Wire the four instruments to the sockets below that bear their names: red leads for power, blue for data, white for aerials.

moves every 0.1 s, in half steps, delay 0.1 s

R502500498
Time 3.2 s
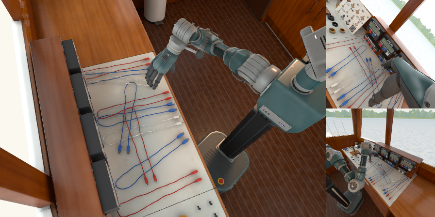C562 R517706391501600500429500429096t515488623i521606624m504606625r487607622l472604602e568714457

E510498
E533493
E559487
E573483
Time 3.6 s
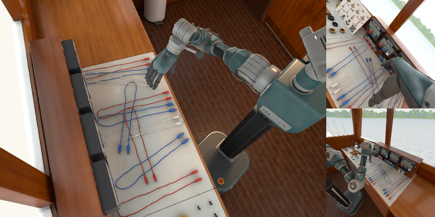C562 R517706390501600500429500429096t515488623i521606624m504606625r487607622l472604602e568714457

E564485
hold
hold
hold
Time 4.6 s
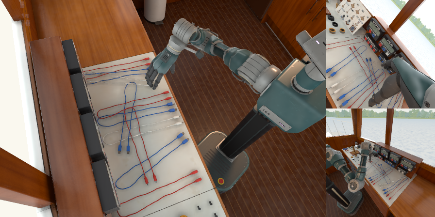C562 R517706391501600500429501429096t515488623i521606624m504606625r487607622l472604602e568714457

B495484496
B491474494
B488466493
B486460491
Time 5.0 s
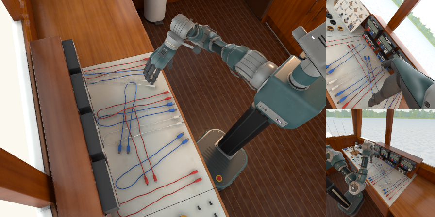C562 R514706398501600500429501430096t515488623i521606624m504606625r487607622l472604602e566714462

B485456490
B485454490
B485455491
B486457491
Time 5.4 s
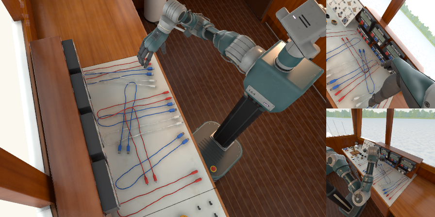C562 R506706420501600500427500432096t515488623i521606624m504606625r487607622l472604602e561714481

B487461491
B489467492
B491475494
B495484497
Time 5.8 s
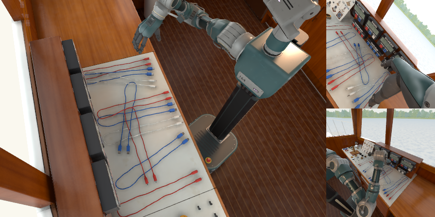C562 R500706438501600500425500434096t515488623i521606624m504606625r487607622l472604602e556714499

B498493499
hold
hold
hold
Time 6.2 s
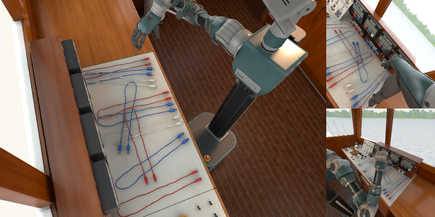C562 R500706441501600500425500434096t515488623i521606624m504606625r487607622l472604602e555713504

hold
hold
R502500501
hold
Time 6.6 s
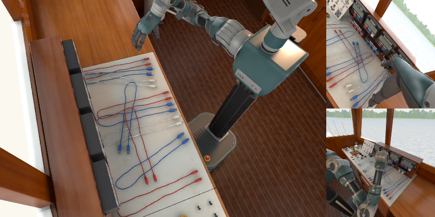C562 R499706441501600500425500434096t515488623i521606624m504606625r487607622l472604602e555714503

hold
hold
R502502499
R502512499e502514501
R502526499e502530501
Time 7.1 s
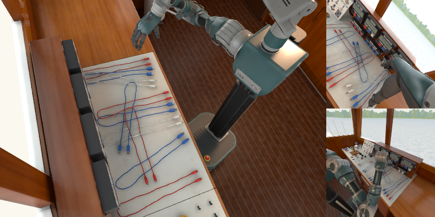C562 R500706441501600500425500434096t515488623i521606624m504606625r487607622l472604602e555714504

R502542499e502544499
R501552498e506552500
R501554498e508554500
R502548499e504548499
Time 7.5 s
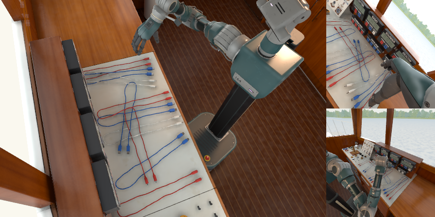C562 R499716441501600500425501434096t515488623i521606624m504606625r487607622l472604602e556722504

R502540499e502544501
R502542499e502544501
R502542499e502546501
R502544499e502546501
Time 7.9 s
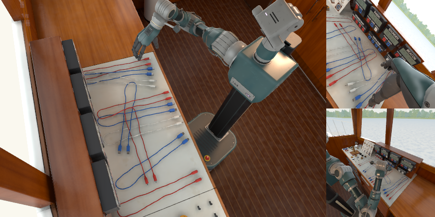C562 R499725441501600500425501434096t515488623i521606624m504606625r487607622l472604602e556731504

R501542498e500546500
R501538498e498544499
R502526499e492534500
R502510499
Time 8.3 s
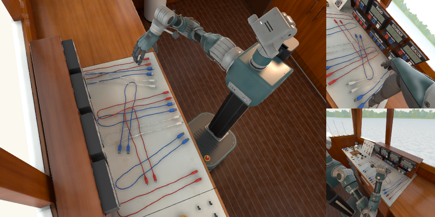C562 R499733441501600500425500434096t515488623i521606624m504606625r487607622l472604602e556740503

hold
hold
hold
hold
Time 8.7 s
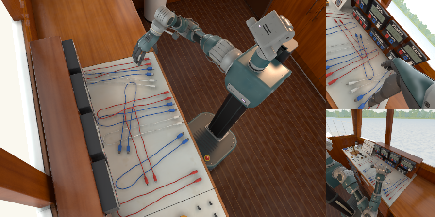C562 R499734441501600500425500434096t515488623i521606624m504606625r487607622l472604602e555742504

hold
Ri499500500m500491500r500498500
Ri497500500m500470494r500475500l501490505
Ri495500500m501447474r501445484l504460505
Ri495500500m502448453r502440459l507438484
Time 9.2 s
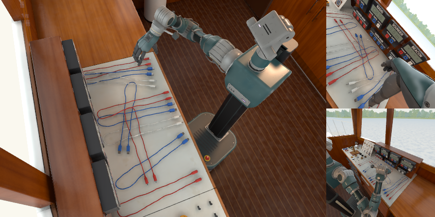C562 R499734441501600500425501434093t515488623i519606624m504586623r487592622l472599605e555742504

Rm502468456r503460446l506447457
Rr501486460l503474455
Rm501499492r501498482l500496472
Rm500500498r500500495l500500493
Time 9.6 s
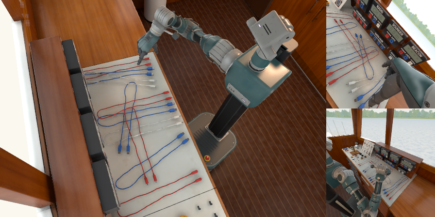C562 R499734441501600500425500434072t515488623i515605624m506543575r490540569l479538566e555742504

Rl501500498
Rl501500498
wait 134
R503516497t500505502i500489502
R502536494499496498500t500511502i500483500
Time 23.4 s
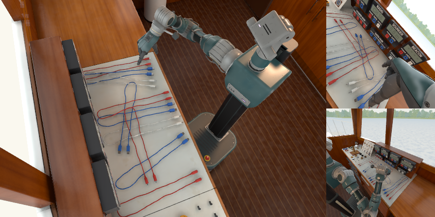C562 R499734441501600500425500434072t515488623i515605624m506544575r490540566l479538560e555742504

R502570492490482491500t500511501i500484497
R498596491482466483500t500511500i500488490
R496610493472448472500t500509496i501489484
R494610492469436463500t500510490i501490486
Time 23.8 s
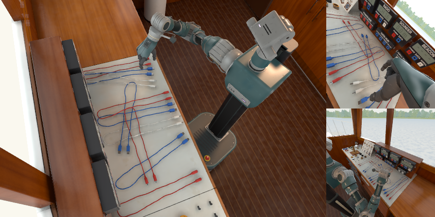C562 R500747440508600494434501425050t515500625i515586621m506544575r490540566l479538560e561749503

R494608490472432457500t500512483i501490492
R495604488478434457500t500510486i501490498
R496590491486450467500t501511491i501490500
R499576496494468478500t501511497i500495500
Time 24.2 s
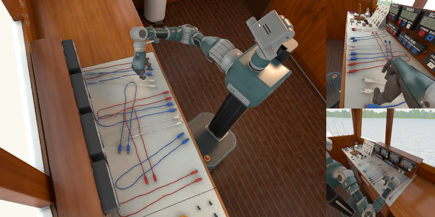C562 R499769438541590487474498403029t516514610i517572608m506544575r490540566l479538560e555749500

R502554499497484489500t501510499i500497500
R502534499t500504499i500497499l500501499
R502518499t501509496i503486494m500500497r500500498l500500498
R502508499t500498500i500499500m501500500r500501500l500500499
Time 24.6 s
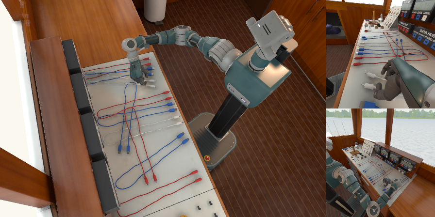C562 R499781437553584491489496401015t517525607i517566608m506543574r490540566l479539560e549749497

Rt501502500m500500501r500500501
Rr500500501l500500501
hold
hold
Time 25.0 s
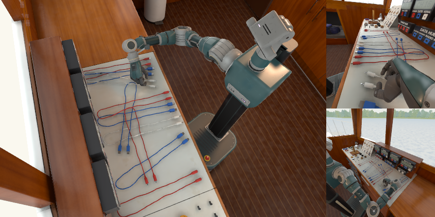C562 R499782437552585491489496401011t517528606i518565608m506543574r490540566l479539559e550749497

hold
hold
R504498499
hold
R504498499
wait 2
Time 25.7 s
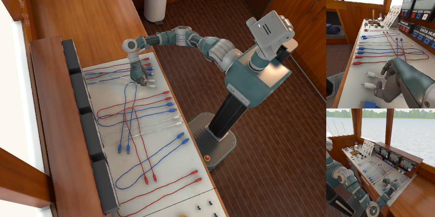C562 R500782437552585491488496401011t518529606i517565608m506543575r490540566l478539560e550749497

R527488478519500499500
R548480461536498495500e488460515
R544498466538498496500
R524526488525500498500
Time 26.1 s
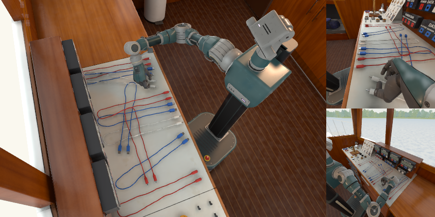C562 R506780433554584505489513401011t518528606i517565608m506543575r490540566l478539560e549746499

R510536501513500499500
R504530501
R502522499
R503516497
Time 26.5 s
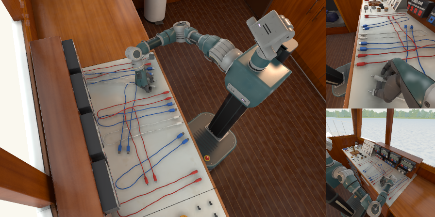C562 R507786433554583512490521403011t518528606i517565608m506543575r490540566l478539560e547743499

R501510488496500501500
R498506477489500501500
R499508473472502503500
R500510475457502505500
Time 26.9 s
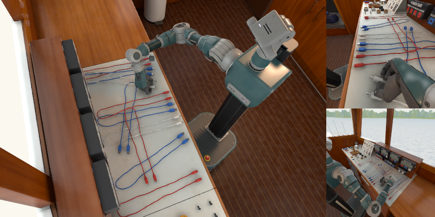C562 R507788430554584508489516402011t518528606i518564607m506543575r490540566l478539560e547745498

R502510486466500503500t499500501i500502501
hold
hold
Rt498500501
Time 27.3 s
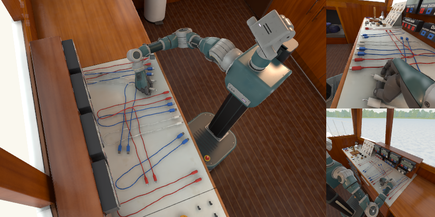C562 R506789427552585492489497401011t519529606i518566608m506543575r490540566l478539560e552752496

Ri499501500
R502504499500502500500t498503500i500497500
R501504498500510500500t498505500i500495500
R498502499500516500500
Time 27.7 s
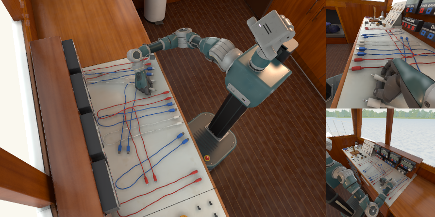C562 R506789427552585491488497401010t519529606i517565608m506543575r490540566l478539560e552752496

R498502499498514499500i501495500
R500502500498508499500i501495500
R500502500500504500500i501495500
R500502500500504500500t499498500i500499499
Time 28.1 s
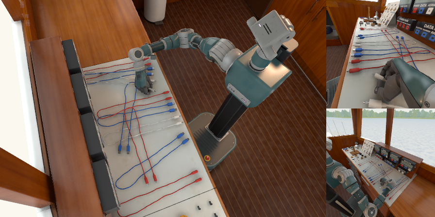C562 R506789427552585487480497402004t518533606i518560608m506543575r490540566l478539560e555753497

R500500500t500503498i501494497m500500498r500500499l501500498
R502496501t500508497i501490495m500500497r500500497
R502486499t500511496i502489494m500500497l501500497
R501474498t500507498i501493497m500500497r500500497
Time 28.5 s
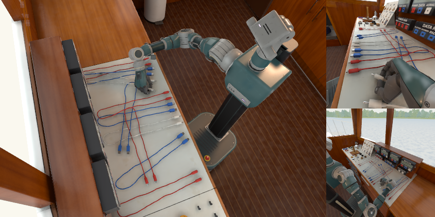C562 R506788427552585486478497402002t518533605i518557608m506543572r490540564l479539558e555754497

R498460499t500504499i501495498m500500497r500500497l501500497
R489448501499506502500m500500497r500500497e491480510
R470438504502534501500m500500497r500500497l501501498e509488513
R452436508502564501500m500500497r500500497l500500498e529500514
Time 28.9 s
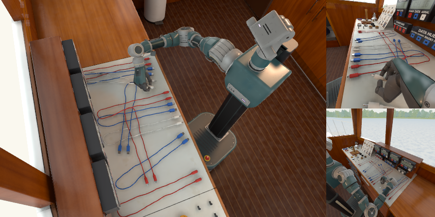C562 R504780427550585484475497403002t517534606i518558608m506543569r490540561l479539555e554751498

R445448510502584501500
R448466509502592501500t501505497i501493496m500500497r500501498l500500498
R450478507500594500500t501507497m500500497r500501498
R451484504500596500500t501508496i502491495l500501499
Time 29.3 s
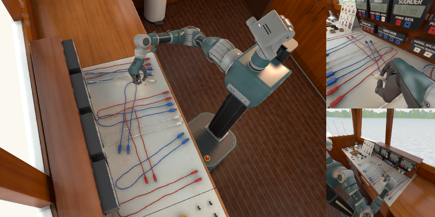C562 R492771427533585460425498434002t518534606i518558608m506544565r490540558l479539553e562752501

R450490501502596501500t501508496m500501498r499501499l500501499
R449494497502594501500t501509496i502489494
R448498494500594500500t501510495i502489493r499501499l500501499
R444500491500594500500r500501499l500501499
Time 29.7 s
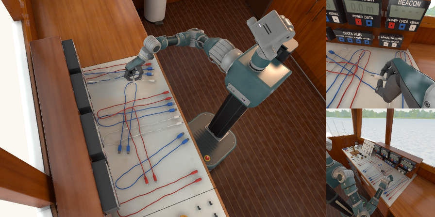C562 R480769427502586448400499495002t517534606i518557608m506544563r490541557l479540552e569756500

R439504488501594498500r500502499
R434508484501594498500
R429512481501594498500
R421516479501590498500
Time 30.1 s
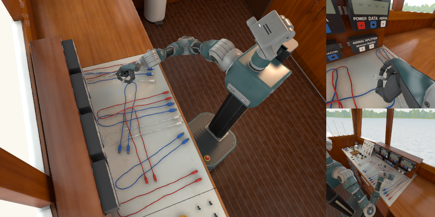C562 R466770426470585458418500558001t517534606i521557608m506545563r490543556l478541551e556762490

R410522474502582501500
R406526471502568501500
R418524472500542500500
R436520477500518500500
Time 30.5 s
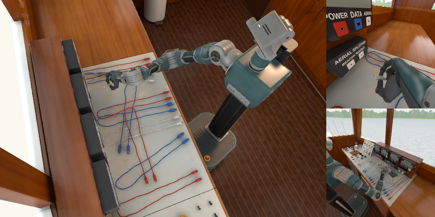C562 R446774422453586480460500592001t517534606i521557608m506545563r490543556l478541551e535766467

R459516485500506500500
R473510491t503510495l500501500
R489506495t503508496i499490494
R497500497t503505498i499494496m500501499
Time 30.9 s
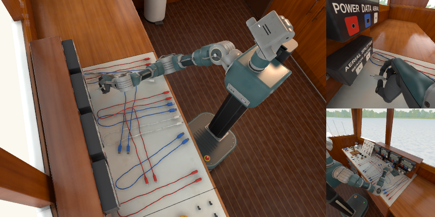C562 R437778419452586482465500594002t517534606i521557608m506545563r490543556l478542551e529765456

Rt502503499i499495497
hold
hold
hold
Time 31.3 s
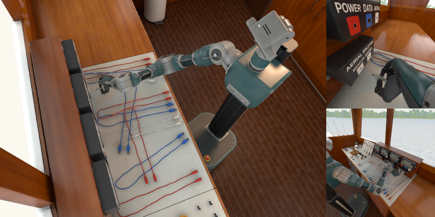C562 R437778419452586482465500594003t519534606i518558608m506546562r490543556l478542551e529765456

R489486493499500504500
R476474487
R473472486499502504500
R478480488499502504500
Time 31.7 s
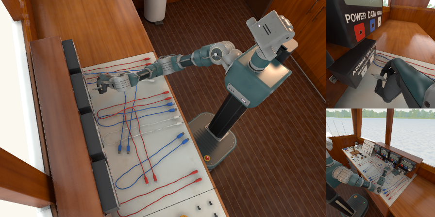C562 R433775418450585482465500594003t519534606i518558608m506546562r490543556l478542551e527764454

R486490492
R491494495
R493498496
R493498494
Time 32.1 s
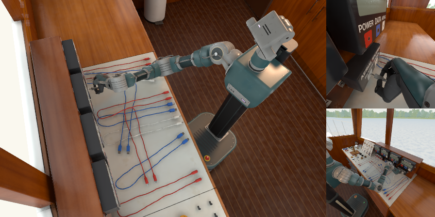C562 R430773416449584482466500594003t519534606i518558608m506546562r490543556l478542551e525763450

R495498495
R497498497t499505498i501493497m500500501
Rt499504498i501495497
hold
